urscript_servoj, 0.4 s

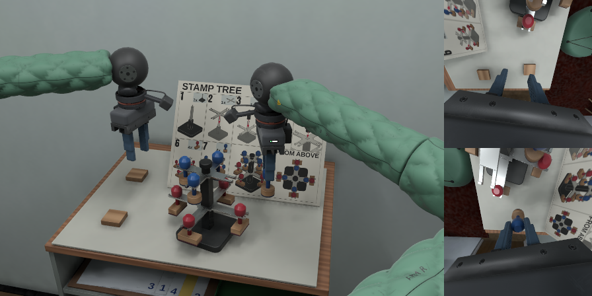R joints 92 37 -85 97 -89 96 -55, 820 -131 180, 1 0 -100, 91 42 1, 25. L joints 100 44 -94 103 97 -91 -37, 784 186 190, 0 0 -100, -100 9 0, 43. Torso joints 591. Camera -49 -377 726, 81 34 -48, 37 -93 -1
servoj([1.6005, 0.6496, -1.4789, 1.6858, -1.5497, 1.6691, -0.9657]) # right
rq_move(197) # right
servoj([1.7368, 0.7694, -1.6381, 1.7940, 1.6853, -1.5834, -0.6402]) # left
rq_move(155) # left
set_torso([0.591])

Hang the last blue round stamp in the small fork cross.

servoj([1.6408, 0.6392, -1.4743, 1.8028, -1.4931, 1.6904, -0.8330]) # right
rq_move(254) # right
servoj([1.7392, 0.7682, -1.6369, 1.7916, 1.6877, -1.5865, -0.6412]) # left
set_torso([0.588])
